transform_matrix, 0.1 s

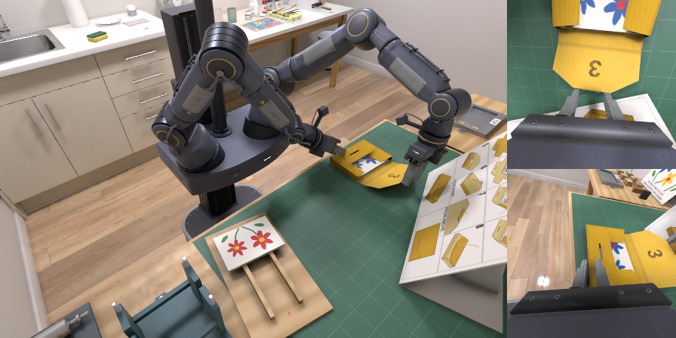R 368 214 33, 26 76 -59, 95 -8 31, 13. L 596 244 56, 0 -12 -99, 5 99 -12, 45. Base. Camera 798 -456 637, -60 44 -67, 62 79 -4
right matrix: -0.186 0.947 0.261 0.368 0.640 -0.085 0.764 0.214 0.746 0.309 -0.590 0.033; gripper: 0.013
left matrix: -0.999 0.047 -0.004 0.596 0.047 0.992 -0.118 0.244 -0.002 -0.118 -0.993 0.056; gripper: 0.045
base: 0.000 0.000 0.000

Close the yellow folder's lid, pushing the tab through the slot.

right matrix: -0.170 0.953 0.250 0.367 0.659 -0.079 0.748 0.212 0.733 0.292 -0.614 0.022; gripper: 0.012
left matrix: -0.999 0.037 -0.004 0.579 0.037 0.995 -0.095 0.245 0.001 -0.096 -0.995 0.078; gripper: 0.046
